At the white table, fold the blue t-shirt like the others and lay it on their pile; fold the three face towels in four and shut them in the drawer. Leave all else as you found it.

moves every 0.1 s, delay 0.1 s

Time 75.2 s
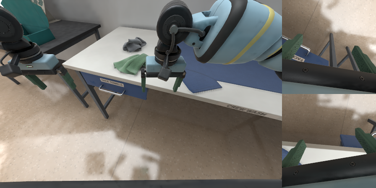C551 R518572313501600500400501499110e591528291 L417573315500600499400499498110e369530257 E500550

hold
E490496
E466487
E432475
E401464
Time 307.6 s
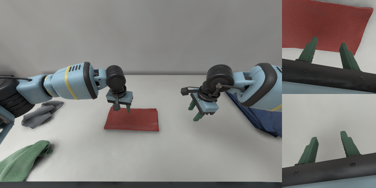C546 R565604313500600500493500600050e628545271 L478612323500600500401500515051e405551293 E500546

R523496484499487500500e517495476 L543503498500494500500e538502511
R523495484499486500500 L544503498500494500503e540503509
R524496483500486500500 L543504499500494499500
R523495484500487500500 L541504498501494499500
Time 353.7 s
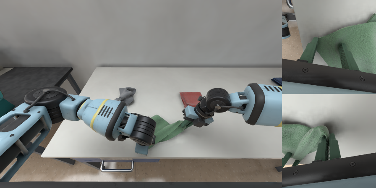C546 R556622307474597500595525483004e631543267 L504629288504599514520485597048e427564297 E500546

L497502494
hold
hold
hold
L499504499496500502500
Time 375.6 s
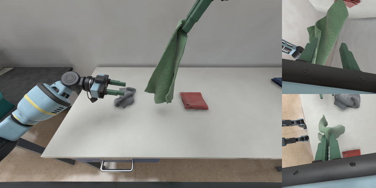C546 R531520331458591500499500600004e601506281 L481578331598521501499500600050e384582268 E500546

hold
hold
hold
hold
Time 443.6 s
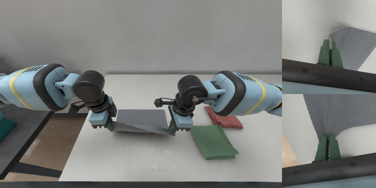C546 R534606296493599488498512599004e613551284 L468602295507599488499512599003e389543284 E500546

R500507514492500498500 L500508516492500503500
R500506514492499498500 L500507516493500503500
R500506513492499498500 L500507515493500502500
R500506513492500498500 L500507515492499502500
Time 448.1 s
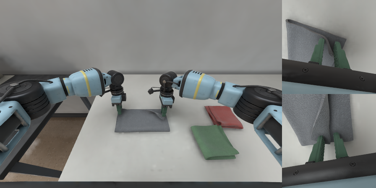C546 R534627329500596471500529596022e590560295 L468628331501596471496529596022e414556295 E500546

R500502508511500500500 L500501509511500500500
R500502508511500500500 L500501509511499500500
R500502509511500500500 L499501508511500500500
R500502509510500500500 L500502508510500500500
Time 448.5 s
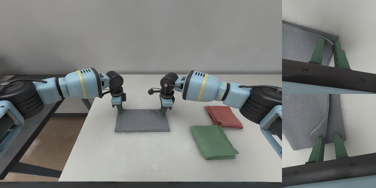C546 R534628333500599487500513599022e594559294 L468628335501599488495512599022e410555294 E500546

R500501510507500500500 L500501510507500500500
R500500512504500500500 L500501512504500501500e505496502
R501500513503500500500 L499500513503500501500
R500500513503500500500 L499500513502500500500
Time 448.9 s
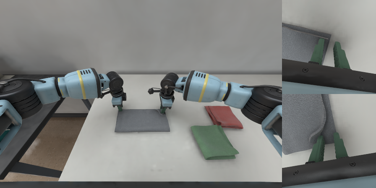C546 R534629338500600497500503600022e594558293 L467629340500600497496503600022e410554294 E500546

R500501512502500500500 L499500512502500500500
R499498511502501500504 L500497511502500500504
R500487508501503500500 L501487508502498500500
R500475505501504500508 L502476504501497500504
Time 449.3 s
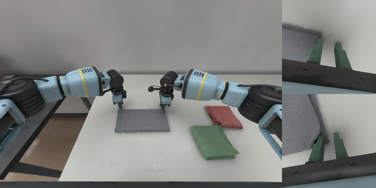C546 R534628342500600500501500600026e593558294 L467628344500600500495500600026e412554295 E500546

R499470504500504500500 L501470501500497500500
R501473501500504500503 L499472499500496500503
R507481495500506500500 L490480492500492500500e486486496
R514488488500508500503 L482488483499490500503
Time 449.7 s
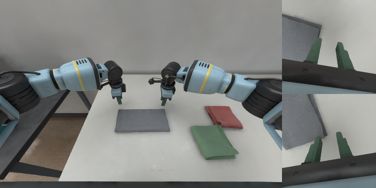C546 R534616343500600500508500600033e593553295 L467616344500600501489499599033e411549295 E500546

R517491486500509500500 L477490479499489500500
R517491486500508500503 L478489479500488500500
R517492485499508499500 L477490479500488500500
R517492485499508499503 L478491479500489500505
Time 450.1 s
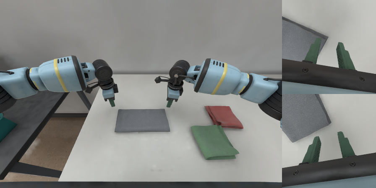C546 R541612337500600501520499598039e602551291 L458611335500600501472499596036e399544290 E500546

R517492486500508500500 L478490479499488500500
R517492486500508500503 L478490479499488500503
R517492486499509500500 L477491479499489500500e475493481
R517492486499509500500 L477491479500489500503e476492480
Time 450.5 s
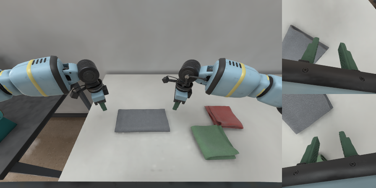C546 R549609331500600501532499595045e610549286 L448607326500600500456499590044e388542283 E500546

R517492485500508500500 L478490479500488500500
R516492485500508500505 L478490479499488500503
R516492486500508500500e515493487 L478490480499489500500
R515493487499507500500 L479491481500490500500
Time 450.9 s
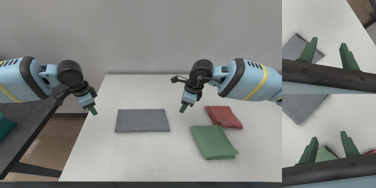C546 R557605324500600501546500589050e620546279 L437602316500600500439500579050e375540271 E500546

R509496492499504500500 L488495489500494500500
L496499497
L500500501499500500500
hold
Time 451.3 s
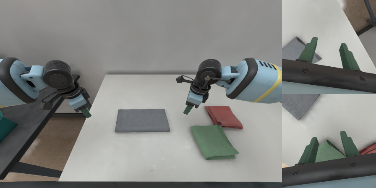C546 R559604322500600500549500587050e622546277 L434601313500600501435500576050e373540268 E500546

hold
R484502499500507500500 L495499496
R467505499500513500500 L490498492
R458507499500515500500 L487497491
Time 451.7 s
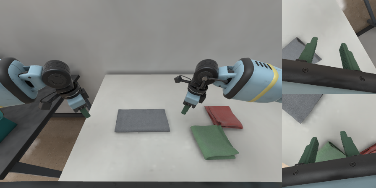C546 R554604322500600500555500584050e620546278 L433601312500600500435500576050e372540267 E500546

R458507499500515500500 L488497492
R459506498500515500500 L489497491
R460506499500515500500e470501519 L489497491
R460506499500515500500 L488498491
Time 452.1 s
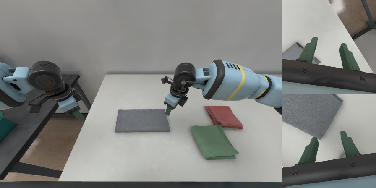C546 R537607321500600500572500569050e608548288 L428599308500600500435500576050e368540262 E500546

R460506499500515500500 L488498492
R459507499500515500500 L488497491
R459507499500515500500 L488497491
R459507498500515500500 L488497491
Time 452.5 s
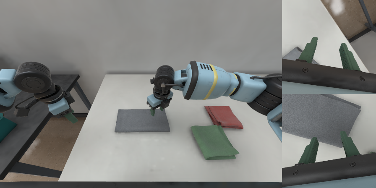C546 R519610321500600500586500552050e594549295 L423598304500600500435500576050e365540256 E500546

R459506499500515501500 L489497491
R459506499500515501500 L489497492
R460506499500515500503 L488497492
R459507498500515500500 L488497491
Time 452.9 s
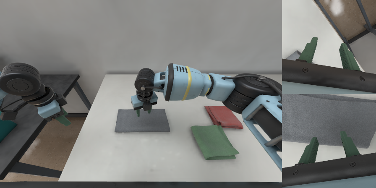C546 R502613320500600500595500531052e578552299 L418597301500600500435500576050e362541250 E500546

R461507499500514500500 L488497491
R467509500500512500500 L490498492
R473512500500508500500 L492498492
R476514500500506500500 L493498492
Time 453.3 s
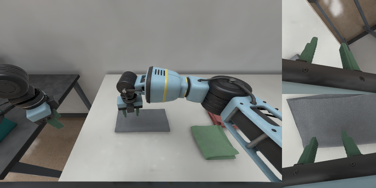C546 R487616320500600500599500512053e562555300 L414596297500600500435500576050e359541244 E500546

R477513500501506500500 L493498492
R477513500501506501500 L492498492
R478513500500506501500 L492498493
R487508500 L495499496
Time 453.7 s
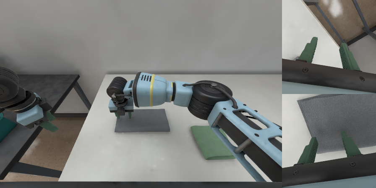C546 R477622320500600500600500504053e551558298 L410595294500600500435500576050e358542239 E500546

hold
R500500500
hold
R500501500
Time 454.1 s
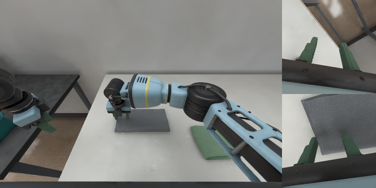C546 R474623320500600500600500502053e547559297 L409595293500600500435500576050e357542237 E500546

R500507500
R500514500
R500517500
R501516501
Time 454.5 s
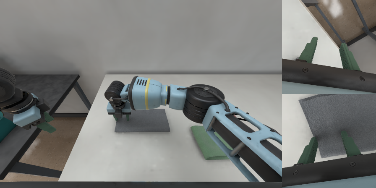C546 R474627320500600500600500502053e547561297 L409595293500600500435500576050e357542237 E500546

R501510500
R500504500500501500497
hold
R500503500500500500500
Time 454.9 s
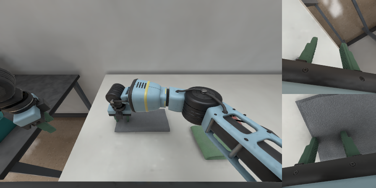C546 R474630320500600500600500501050e547563297 L409595293500600500435500576050e357542237 E500546

L500500500
hold
hold
R501503500500500500503
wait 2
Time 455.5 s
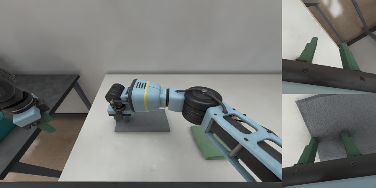C546 R474630320500600500600500501053e547563297 L410595293500600500435500576050e357542237 E500546

R502503500500500500493
R503503500500500500490
R504503500500500500492
R505503500499500500490
R505503500
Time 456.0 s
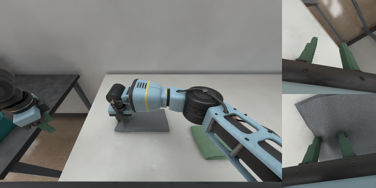C546 R475630320500600501600500502040e548563297 L410595293500600500435500576050e357542237 E500546

R504503500500500500495
R505503500
R505503500500500500494
R505503501
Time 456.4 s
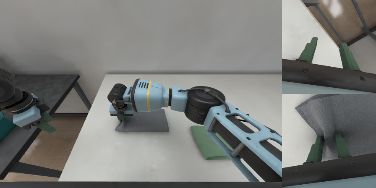C546 R477630320500600500600500502028e549563297 L410595293500600500435500576050e357542237 E500546

R505503501500500500490
R508503500500500500490
R509503500500500500493
R507503500500501499493
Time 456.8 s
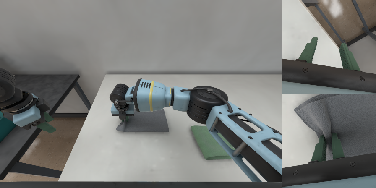C546 R479630320499600501600501502010e553563298 L410595293500600500435500576050e357542237 E500546

R504503500500501499495
R502503500499500499495
hold
hold
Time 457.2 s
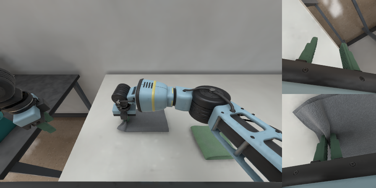C546 R480630320499600500600501501008e553563298 L410595293500600500435500576050e357542237 E500546

R503497500
R505490500
R506486500
R505484500
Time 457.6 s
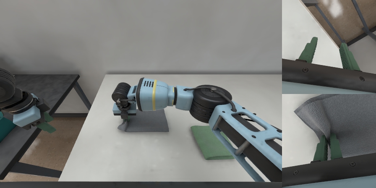C546 R481628320500600500600500501008e555561298 L410595293500600500435500576050e357542237 E500546

R505484501e505486503
R505485500e507488502
R507487500500500502500
R509489500500500504500
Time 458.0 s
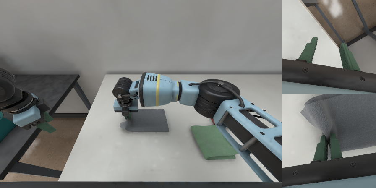C546 R484621320500600500600500501008e558557299 L410595293500600500435500576050e357542237 E500546

R511490500500500505500
R511490500500499505500
R511490500500499504500
R510491500500500504500
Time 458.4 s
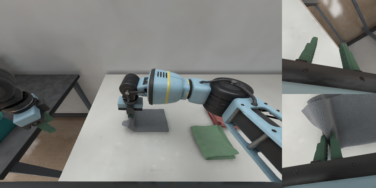C546 R487617320493600500600507501008e565556300 L410595293500600500435500576050e357542237 E500546

R510491500500500505500
R511491500500500505500
R512493501500500505500
R512495500500500505500
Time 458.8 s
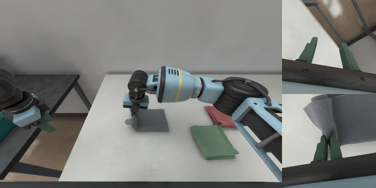C546 R492613320487599500599513501008e573555299 L410595293500600500435500576050e357542237 E500546

R512497500499500505500
R513497500499500505500
R513498500500500505500
R513498500500500505500
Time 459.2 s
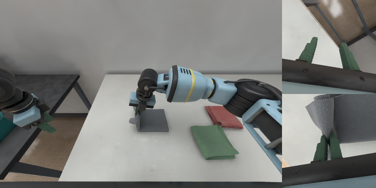C546 R497611320480598500598520501008e582556298 L410595293500600500435500576050e357542237 E500546

R512497500500500505500
R513497501500500505500
R513500500500499505500
R513503500500500506500
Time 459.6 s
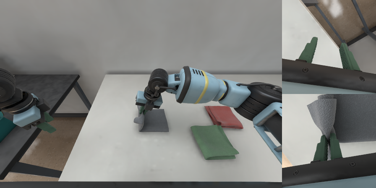C546 R503610320473596500596527501008e590558295 L410595293500600500435500576050e357542237 E500546

R513505500500500506500
R513505500500500506500
R512505500500500506500
R513504500500500506500
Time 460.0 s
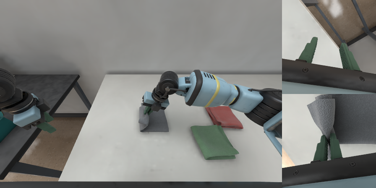C546 R508612320465594500594535501008e599561291 L410595293500600500435500576050e357542237 E500546

R513504500500500507500
R513505500500500507500
R512507500500500506500
R511509500500500505500
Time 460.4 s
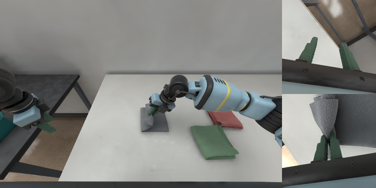C546 R514614320456590500590544501008e607564286 L410595293500600500435500576050e357542237 E500546

R510511500500500506500
R510511500500500506500
R511511500500500506500
R511510501500500505500e511504490
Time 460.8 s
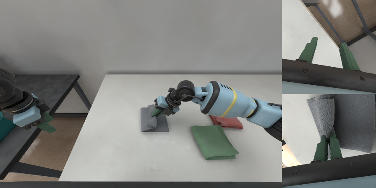C546 R519618320449586500586551501008e612567281 L410595293500600500435500576050e357542237 E500546

R509510500500500504500
R506509500500500503500
R504509500500500503500
R504509501500500503500
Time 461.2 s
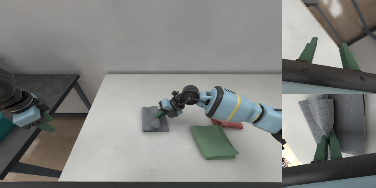C546 R522622320445583500583555501008e616569277 L410595293500600500435500576050e357542237 E500546

R503505501
R501502500
hold
hold
R500500500500500500510
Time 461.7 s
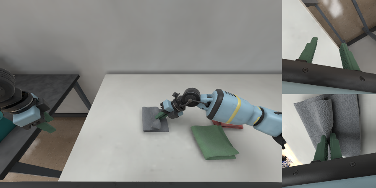C546 R524625321442582500582558501008e617571276 L410595293500600500435500576050e357542237 E500546

R500499500500500500518
R500498500
R500498500500500499500
R502500500500500494500
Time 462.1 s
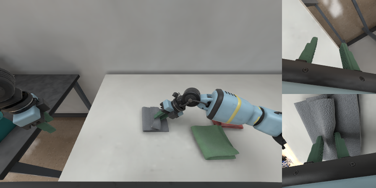C546 R524625320442582500582558501026e617571276 L410595293500600500435500576050e357542237 E500546

R505502499500500488500
R507502500500500485500
R507501500500500485500
R507501500500500485500
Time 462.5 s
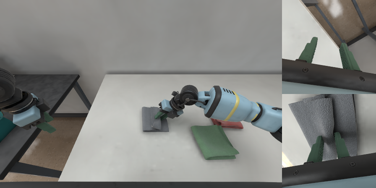C546 R525625320455589500589545501026e615568279 L410595293500600500435500576050e357542237 E500546

R508501500500500484500
R509502500500500484500
R511503500500500485500
R513503500500500485500
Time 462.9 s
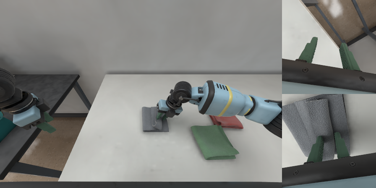C546 R529625320476597500597524501026e610564284 L410595293500600500435500576050e357542237 E500546

R513503500500500486500
R512501501500500490500
R512501500500499495500e501493501
R512500500500500497500
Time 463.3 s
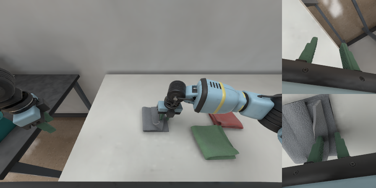C546 R535626321496600500600504501026e606560287 L410595293500600500435500576050e357542237 E500546

R512500499500500498500
R511500500500500498500
R511499500500500498507
R509491500500499498500
